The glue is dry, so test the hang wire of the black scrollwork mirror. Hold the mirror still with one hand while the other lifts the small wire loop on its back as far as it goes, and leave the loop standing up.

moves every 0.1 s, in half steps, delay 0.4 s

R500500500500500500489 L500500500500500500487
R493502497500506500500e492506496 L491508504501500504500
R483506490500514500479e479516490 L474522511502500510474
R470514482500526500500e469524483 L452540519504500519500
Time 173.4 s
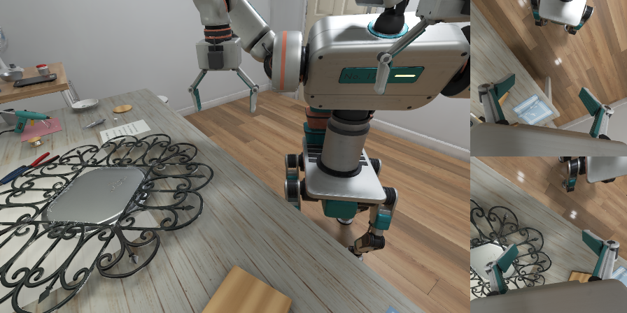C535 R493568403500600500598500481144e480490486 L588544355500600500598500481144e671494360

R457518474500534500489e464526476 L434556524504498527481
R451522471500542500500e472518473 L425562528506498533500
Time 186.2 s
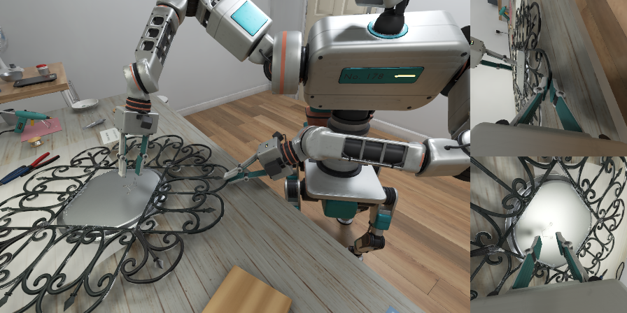C535 R423599388471591469438458434036e469498475 L494614385414550512549587490017e632583357

R573504461524460488500 L565460489
R573510459524460488500 L582448489
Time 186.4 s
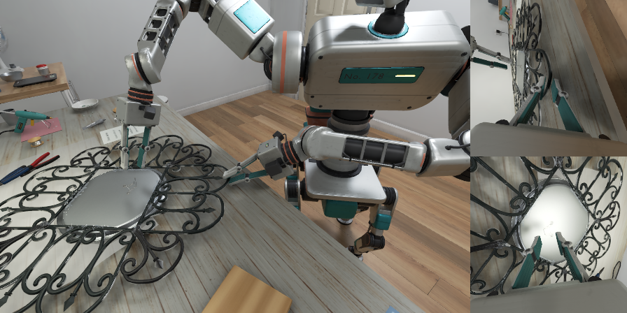C535 R427594388475592472442462428039e471496477 L494614386414550512549587490017e632583357

R573512459524460488500 L587436488
R575510460524460488500 L588432490
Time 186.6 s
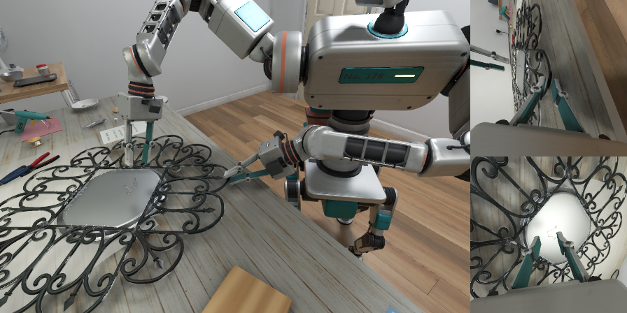C535 R433593386480595476449469420040e470496476 L498612385414550512549587490017e635583356

R573510459524460488500 L584432490
R570512461524462488500 L575436492
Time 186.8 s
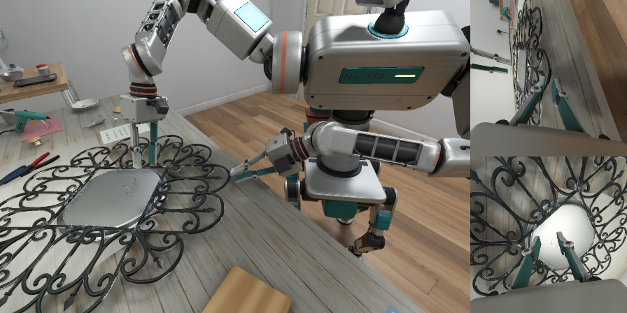C535 R438594383485597479456474414040e468498471 L503609384414550512549587491017e640582352

R567514463522464490500 L563446493
R558520467519466489500 L547458494
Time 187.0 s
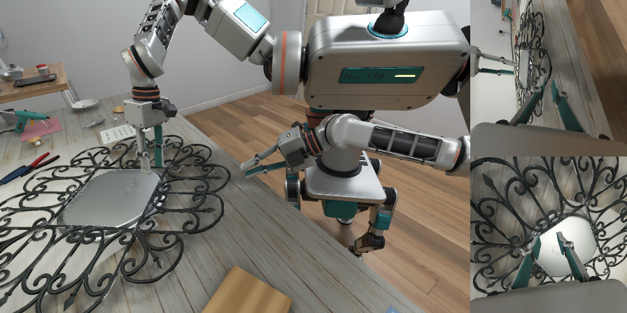C535 R444595379490598485466482408040e466499466 L511603383414549512549587491017e647579348

R540532477e489520449 L529474497
R521544488507488495500e485524469
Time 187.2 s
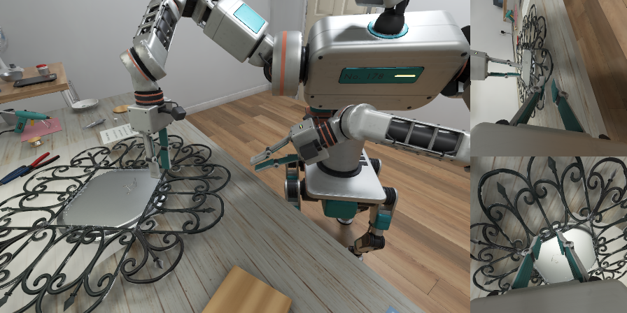C535 R451596375496600493479492403040e465499459 L519596382414549512549587491017e652576345

R508536497
R502520499
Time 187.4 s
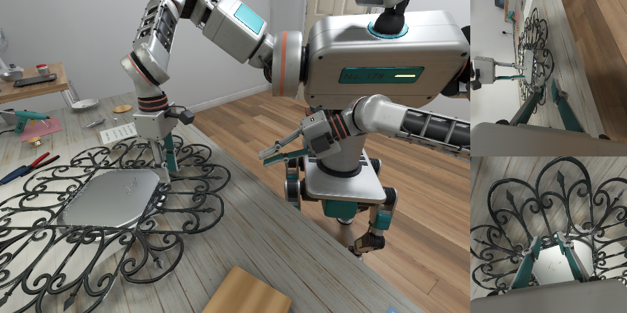C535 R455597373498600497486497401040e465500452 L522593382414549512549587491017e656573343

hold
hold
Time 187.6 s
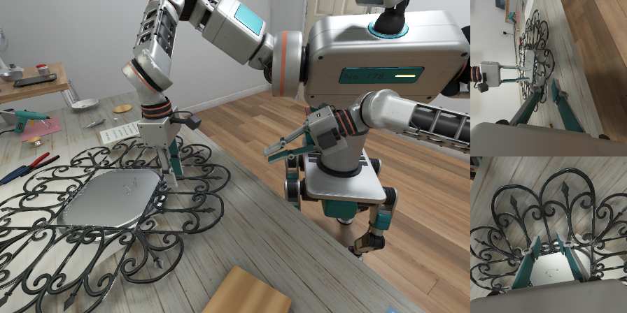C535 R458602371500600500491500400040e464502449 L524592382414550512549587491017e658572342

hold
R502514503
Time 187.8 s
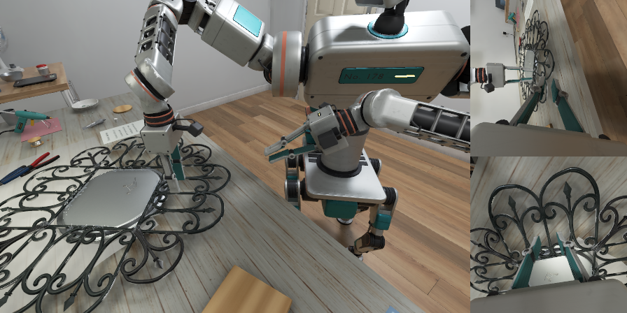C535 R458603371500600500492500400040e463503448 L524592381414550512549587491017e658572342

R506528505
R507544507500498500500
R505552504
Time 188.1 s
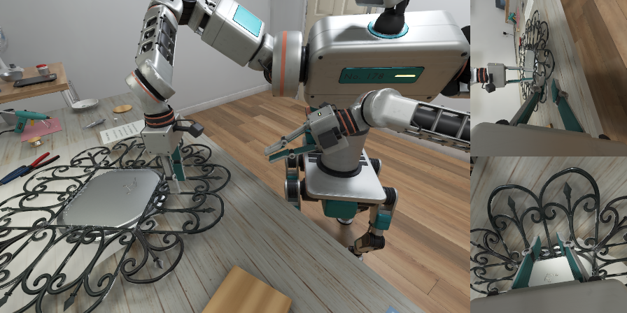C535 R458603371500600500492500400040e463503448 L524592381414550512549587491017e658572342

R502548503
R501540502
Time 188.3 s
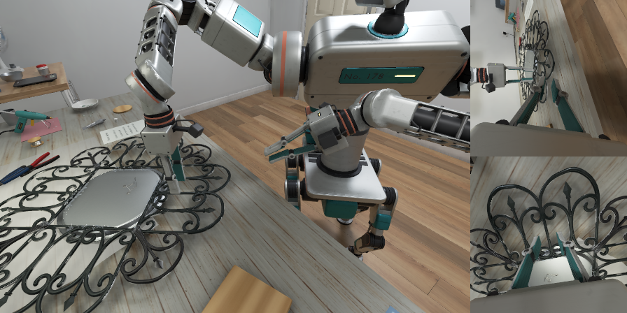C535 R459605372500600500492500400040e463503448 L524592381414550512549587491017e658572342

R500524500
hold
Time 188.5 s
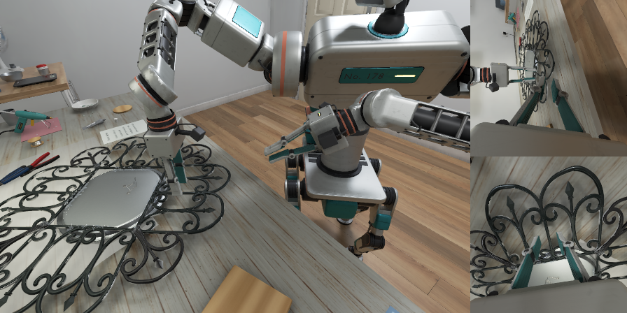C535 R459608372500600500492500400040e462505447 L524592381414550513549587491017e658572342

hold
hold
